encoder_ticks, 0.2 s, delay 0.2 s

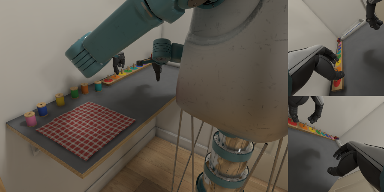R joints 31 -5 -66 89 -35 -115 85, 425 -32 98, 18 -26 -95, 76 -58 30, 40, tips 16 19 124, 21 74 126, 4 74 125. L joints 50 27 -57 72 77 -35 -32, 581 76 99, 18 -25 -95, -57 76 -31, 40, tips 15 -19 124, 21 -74 125, 4 -75 125. Torso joints 361. Base. Camera -247 567 461, 70 -54 -47, -60 -80 3
2400,1992,1300,3055,1655,737,3015,40,16,19,124,21,74,126,4,74,125,2619,2354,1394,2871,2923,1655,1680,40,15,-19,124,21,-74,125,4,-75,125,361,0,0,2048

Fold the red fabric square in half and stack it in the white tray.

2399,1994,1301,3058,1656,737,3015,40,16,19,125,21,74,126,4,74,125,2620,2353,1393,2871,2920,1655,1683,40,15,-19,125,21,-75,125,4,-75,125,361,-57,70,2099
